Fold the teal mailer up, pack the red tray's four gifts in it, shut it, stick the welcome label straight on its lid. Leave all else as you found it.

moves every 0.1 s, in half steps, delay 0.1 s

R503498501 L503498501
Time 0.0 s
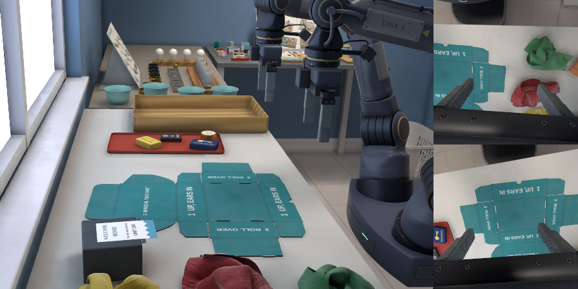C519 R532580587500600500507500400110e597532631 L550578506500600500507500400110e627532501

B496499501
B484497504
L504498503 B469494508
B455491511
B447489512
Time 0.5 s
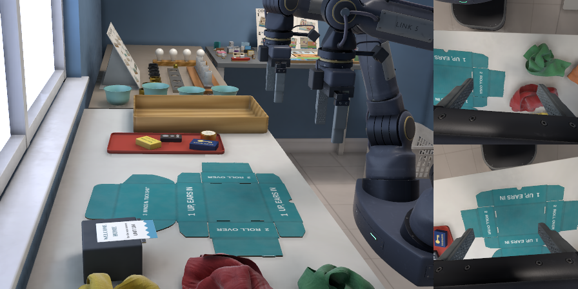C519 R546580588500600500510500400110e607532633 L566578508500600500510500400110e640532503

B442488514
B445489513
B452490512
B461492509
B477496506
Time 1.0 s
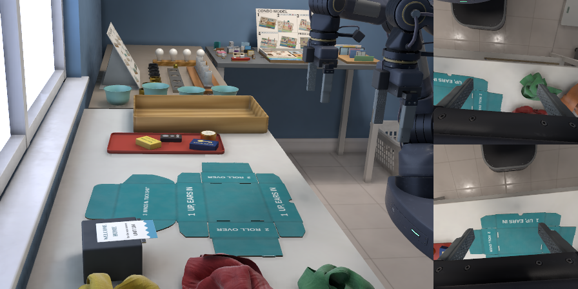C519 R571580592500600500514500401110e630532639 L594577512500600500514500401110e669532511

R496502500 B491499502
hold
hold
hold
hold
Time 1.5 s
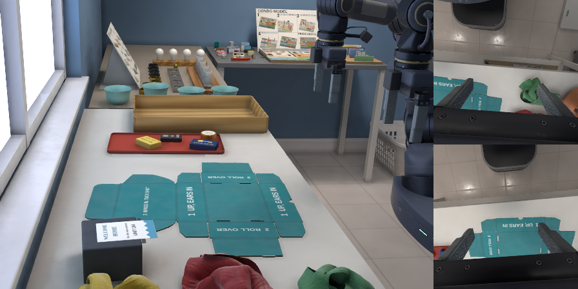C519 R571580591500600500514500401110e632532639 L594578512500600500514500401110e671532512

R504500503 L504500503
R503512501e500514500 L501512502e500514500
R501530502e499532498 L501528502e498532501
R501544502e499544498 L503542501e500544500
R503544501e500544500 L503544501e500544500
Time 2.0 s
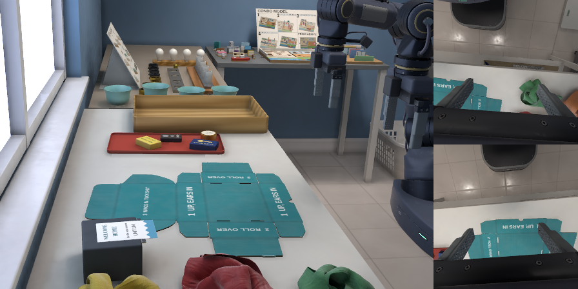C519 R571587591500600500514500401110e633537639 L594585512500600500514500401110e672538512

R503538501e500544500 L503540501e500544500
R503524501e499532498 L501526502e497532499
R501508502
hold
hold
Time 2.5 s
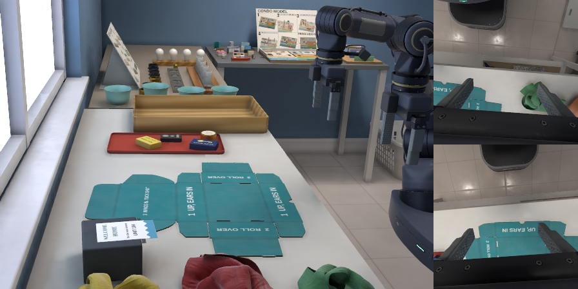C519 R571592591500600500514500401110e633544639 L594589512500600500514500401110e671544511

hold
hold
R491504505499500503485 L489504501499500503485
R476512511500500504472 L471512502498500505472
R452524520499502507500 L442524503499502510500
R432532527499502510462 L419532502498502513460
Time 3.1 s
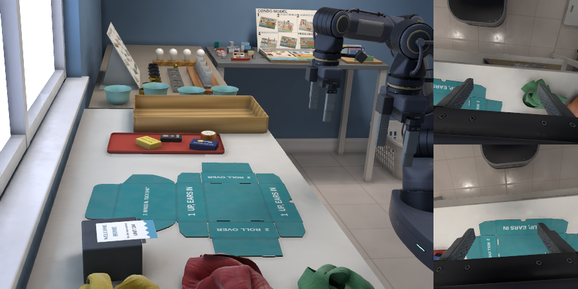C519 R564595594496600500513500401086e631544639 L586593512496600499513500401100e668544512

R418536530498502513500 L403538504499502514500
R413538533498502513478 L400540506498502517465
R413538533498502513500 L400540506498502517500
R413538533499502514488 L399540504498502517481
R413538533499502514500 L398540502498502517500
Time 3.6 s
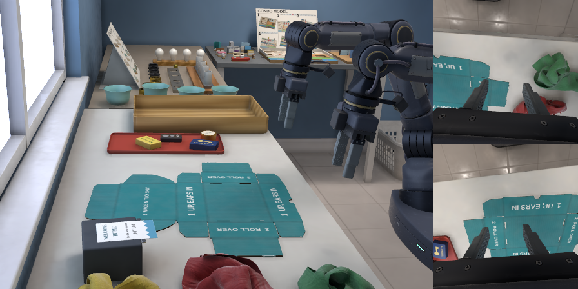C519 R541605602485599499511500401045e621548637 L559604513482598498512500401045e650547512

R413538533499502514487 L399538504499500519488
R413538533499502514500 L399538504499500519500
R415538532499500514487 L401538503496502518487
R413540533497500515500 L398540502496502518500
R415538532497502515490 L399538504498502517489
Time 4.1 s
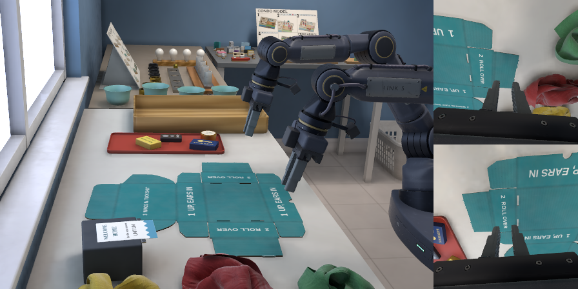C519 R517616611473596497510500401012e609556636 L532615514468595497510500401013e632555514

R415536532499502514500 L401538503498502517500
R412538531499502514492 L397540505499502519491
R412540531498502513500 L397540505499502519500
R416542531498502513500 L401540503498502517500
R432548527500502512500 L417544503497502515500
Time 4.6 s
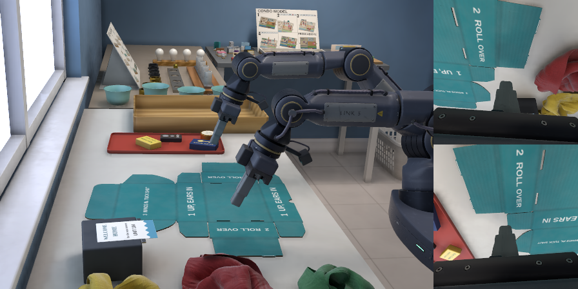C519 R495627619463593497509500400000e595570636 L506626515455589497509501400000e613570518

R453554518499502510500 L435552502498500513500
R474562510 L462562501498500508500
R490566506 L484570500
R500554500 L497560499
R503536501501500502500 L500542500501500502500
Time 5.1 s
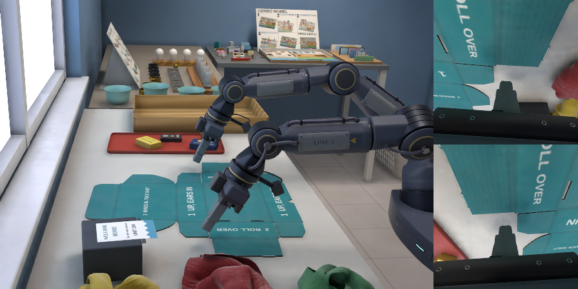C519 R489642621460592497508500400000e590578636 L498641515451587496508500400000e605580519

R503518501 L503520501
hold
R503498501 L503498501
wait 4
R503496501 L503496501
hold
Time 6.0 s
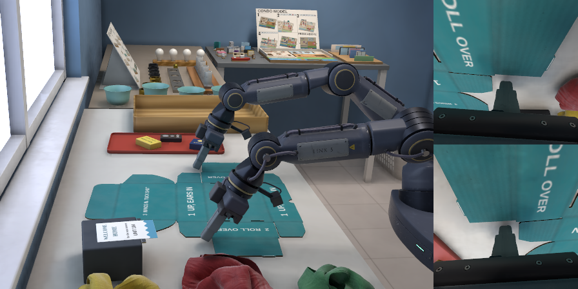C519 R489644621460591497508500400000e590578636 L498644515450587496508500400000e605580518

hold
hold
L503500501
R502504499 L504504500
R503508498 L504506500
R504510500 L503508498
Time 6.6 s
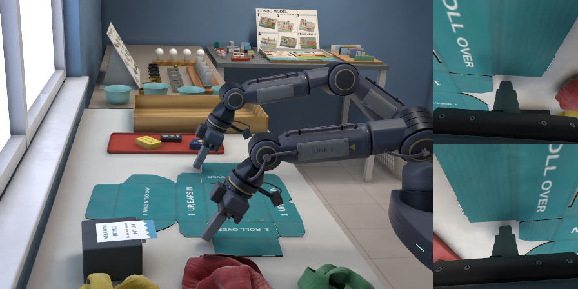C519 R490645621460591497508500400000e590578636 L499645515450587496508500400000e606580518

R503508501 L502508499
R501508502 L503508501
R503498501 L503496501
hold
hold
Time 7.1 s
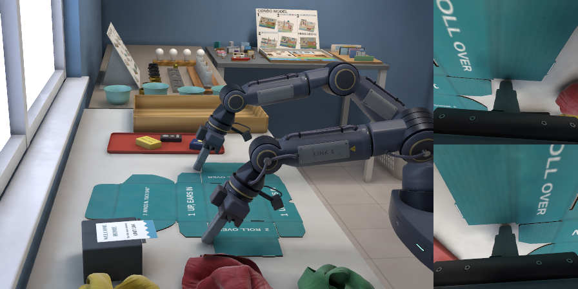C519 R490645621460591497508500400000e590578636 L499645515450587496508500400000e606580518

R500498500
hold
L500498500
R504498500 L503498501
R510500501 L510500501
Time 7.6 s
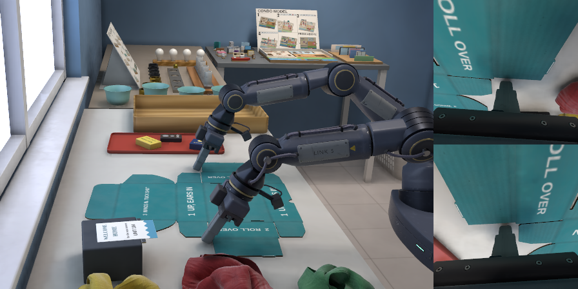C519 R489645621460591497508500400000e590578636 L498645515450587496508500400000e605580518

R520500503500498500500 L522498502
R527500503 L531498503
R534500504500498500500 L544498505
R544500505 L554498506500498500500
R557500507500498500500 L564498508
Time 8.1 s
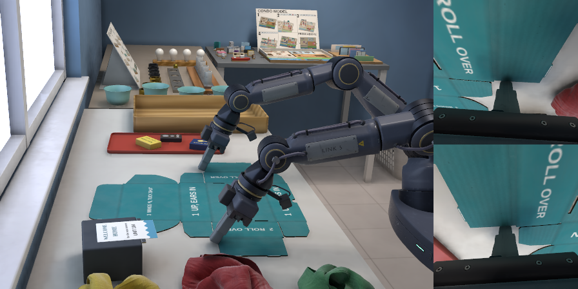C519 R495645621459591496509500400000e595570639 L506645516450586496508500400000e612571516

R564500508 L568498510500498500500
R564500508500498500500 L569500509
R563500506500496500500 L568500507500498500500
R564500508 L568500507499496498500
R564500508499498498500 L568498510
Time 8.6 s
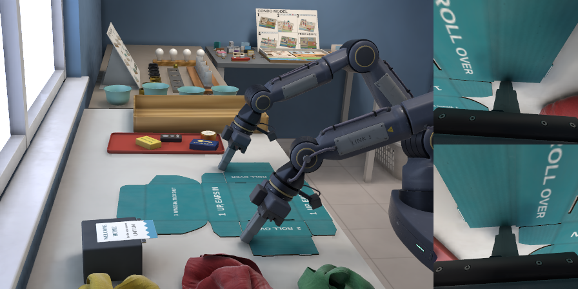C519 R512645623459591495511500401000e606559643 L525645518450586494511500401000e625559516

R567500508499498498500 L569498509
R565500509 L570498506500498500500
R564500508502498499500 L568500507
R559500506501496497500 L564500508500498500500
R553500505 L557500507
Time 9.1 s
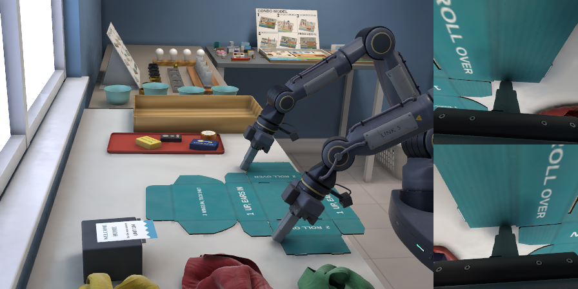C519 R528645625459591494514500401000e617551647 L542645520450586493513500401000e637551517

R540500505 L544500505500498500500
R527498503500500500510 L530496504502498499510
R510486501500500500507 L513480502500500500507
R503472498500500500517 L501462502500500500519
R508464489499500503500 L490438503504502500500
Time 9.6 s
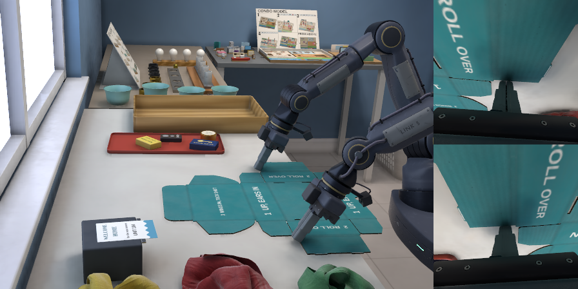C519 R534643625459591494514500401008e622549649 L549642521450586493514500401010e644548517

R519466478499500507524 L481426504512504498524
R538476458500500512500 L469424506522510499500
R554490442497500515522 L459434509530514499540
R566496433496500518500 L453442510535516501535
R567496432497500520514 L454452512537516500535
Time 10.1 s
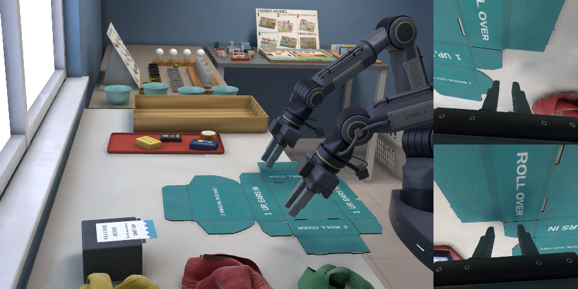C519 R545638614450586493514500401045e633544646 L540624523451586516505520402042e644551510

R568496429497500520500 L456462511537516500500
R569498431497500520514 L456470511537516500521
R571498430497500520500 L454478512537514500500
R570496428496500518508 L454482512535514501515
R570496428496500518500 L456486511535516501500
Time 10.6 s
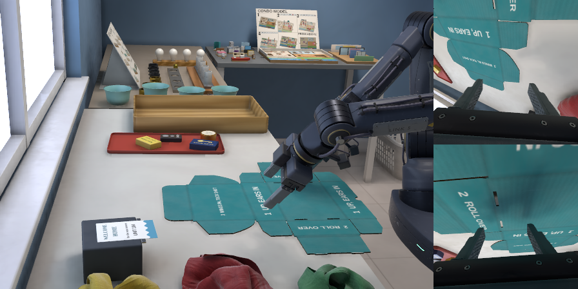C519 R561638597436577491514500401079e651540628 L529617525456577546494549413084e631563501

R563496437496500518500 L460488511532514500500
R540496461e562514442 L476494507521508500500
Re506500499 L493496504
Re475492528
Re468490537
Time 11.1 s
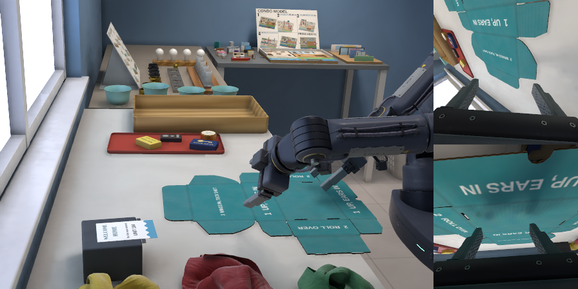C519 R571637587429570490514500401080e663542618 L522615527460567563487564424092e623571498

Re464490541
Re462492542
R503498498501500502500e465496536 L499498503500500500508
R518504487498500505500e489500504 L485494506512506500500
R535514476498500508500e516504468 L468488509525512500500
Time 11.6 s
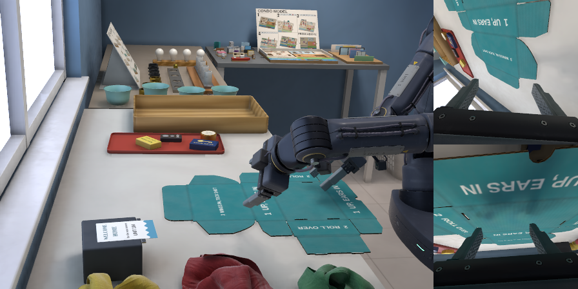C519 R572638586428569490514500401080e655540626 L520615527461565566486566426092e621573498

R534524479499500507500e523508455 L464490506530512499500
R521524493e513510463 L473492506522510499500
R513516502 L485494506513506499500
hold
R503500501
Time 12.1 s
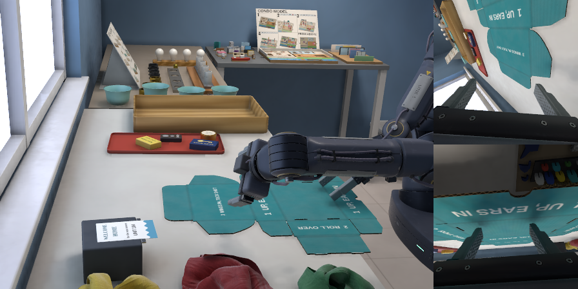C519 R577642583426567490514500401080e659541619 L514614528467553578481578440100e610587500

hold
hold
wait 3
R502500503 L504498503
hold
hold
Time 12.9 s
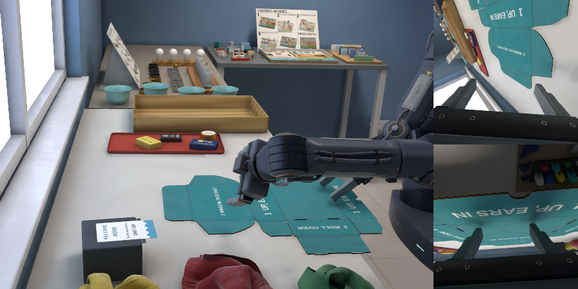C519 R577642583426567490514500401080e659541618 L514614528467553578482577439100e610587499

R501498502 L502498503
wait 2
R499506503
R500512504500502500500
R500514504
R499512503
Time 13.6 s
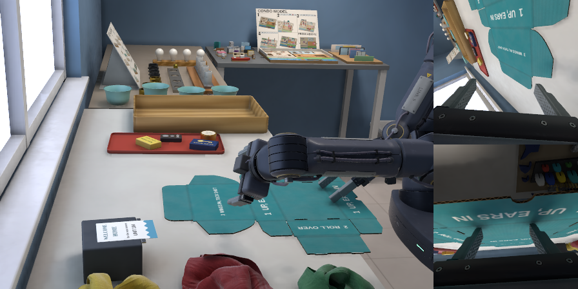C519 R577644583426566490513500401080e658542616 L515614528467553578482577440100e610587499

R498516501
R497516502
L498502508
L495508516
L492516530
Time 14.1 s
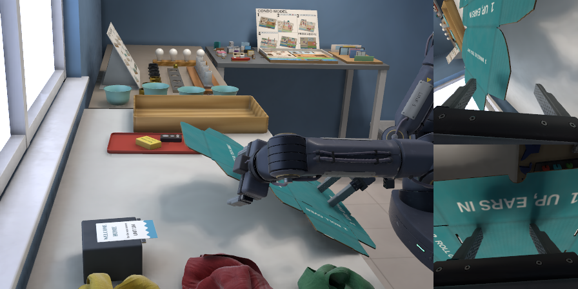C519 R576647583426567490514500401080e657543614 L514614530467553578482577440100e610587500

L488522536500500500490
R499502503 L487524542
L486524540500502500480
L489520534
L491514526
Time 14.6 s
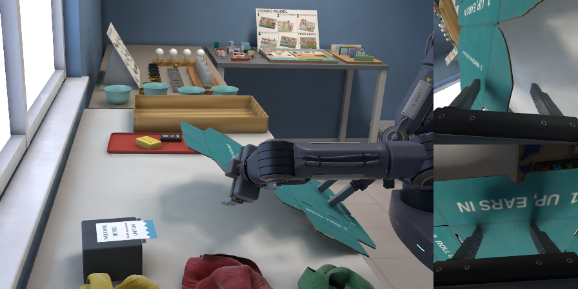C519 R576647583426567490514500401080e656543614 L510621539468553578481578440080e607589503

L497506515
hold
hold
L503498501500498500460
L503498501500498500460
L501498502500500500460
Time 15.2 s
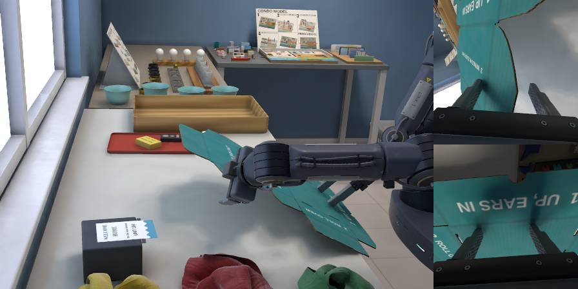C519 R576647583426567490514500401080e656543614 L510622540467553578482578440080e607589503

hold
L501500502498500501460
L503498501498500501460
L503498501500500500490
L502500503500500500465
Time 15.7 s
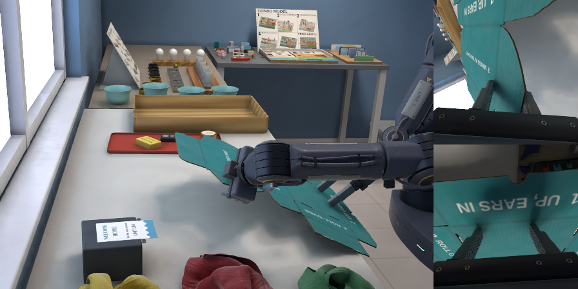C519 R576647583426567490514500401080e657543614 L510622540467553578481577439028e607589504

L501500502500500500500
hold
hold
L501498502
hold
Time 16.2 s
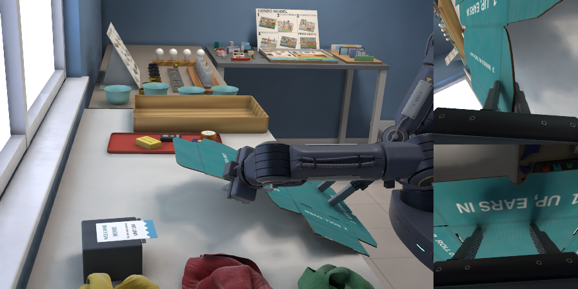C519 R576646583426567490514500401080e657543614 L510622541468553579481578440003e607589504

hold
R497502502
R497492502
R494480501
R481472499e506496510
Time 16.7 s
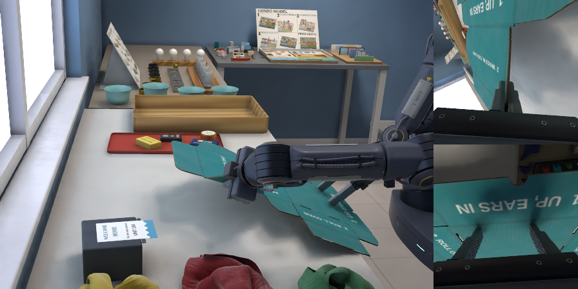C519 R576645583426567490514500401080e657542616 L509622541467552578482578440002e607589503

R469472497e496498505
R457482497e482502492
R451492495e474506482
R464502497 L501502502498500508500
R483512498 L503504501497500515500
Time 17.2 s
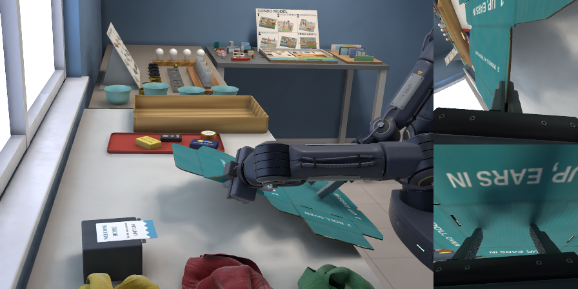C519 R565641582426567490513500401080e654543614 L509622541466552578480577440002e607589503

R496516500 L508506502496500521500
R500520500 L513506502497500523500
R500522500 L516504505497502520500
R501524502 L516500505497502515500
L515496506499502510500
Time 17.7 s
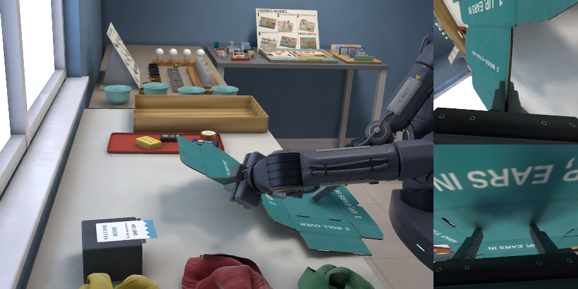C519 R565643582425566490514500401080e652544611 L511623540456547576466570437002e615584496

hold
hold
hold
L510488506498504505500
L519480505500506516500
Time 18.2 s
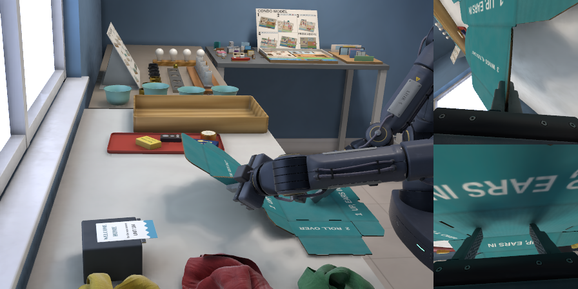C519 R564644582425565490513500401080e652544611 L512623540454545576463568437002e617583494

L527470508501510527500
L533466506502512531500
L537464509502512536500
L541464507500512537500
L543466508500514537500
